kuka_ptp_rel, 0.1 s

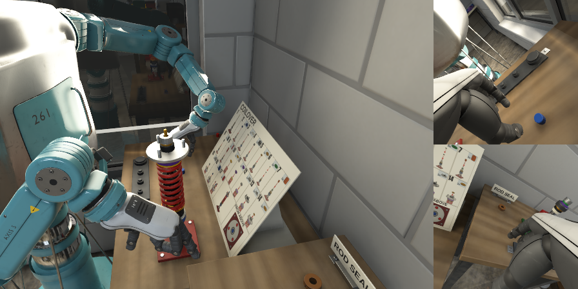R joints 16 17 -5 133 17 -102 23, 439 -220 920, 0 14 -99, 100 -4 0, 72, tips 15 -12 123, 16 105 124, 6 44 74. L joints 81 48 -108 91 111 -80 -125, 353 273 795, -1 2 -100, 94 33 0, 21, tips 15 -22 124, 15 -71 125, 6 -44 74. Torso joints 303. Base. Camera 573 -535 1329, -10 85 -51, 99 12 0

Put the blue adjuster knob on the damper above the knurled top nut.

R: GRIP(71.6)
L: PTP_REL {A1 -0.47, A2 0.21, A3 0.04, A4 -0.59, A5 0.03, A6 0.01, A7 -1.33}
